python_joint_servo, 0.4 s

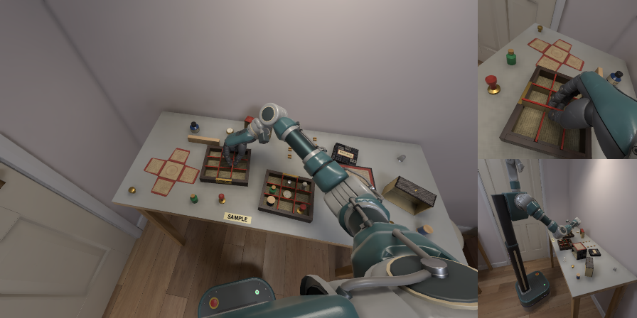R joints 35 28 -33 75 81 -79 -44, 527 -80 47, -29 18 -94, 39 92 6, 0, tips 15 40 125, 24 54 126, 6 55 125, -10 41 62, -22 39 56. Torso joints 778. Base. Camera 124 -18 667, 55 -11 -83, -20 -98 0
arm.servo_j([0.606, 0.481, -0.578, 1.301, 1.410, -1.373, -0.759])
arm.gripper.move(0.000)
arm.move_thumb(0.015, 0.040, 0.125)
arm.move_index(0.024, 0.054, 0.126)
arm.move_middle(0.006, 0.055, 0.125)
arm.move_ring(-0.010, 0.041, 0.062)
arm.move_little(-0.022, 0.039, 0.056)
torso.move(0.778)
base.move(0.000, 0.000, 0.000)

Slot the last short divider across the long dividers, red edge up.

arm.servo_j([0.616, 0.462, -0.586, 1.248, 1.419, -1.383, -0.799])
arm.move_thumb(0.015, 0.045, 0.123)
arm.move_index(0.023, 0.052, 0.125)
arm.move_middle(0.006, 0.053, 0.124)
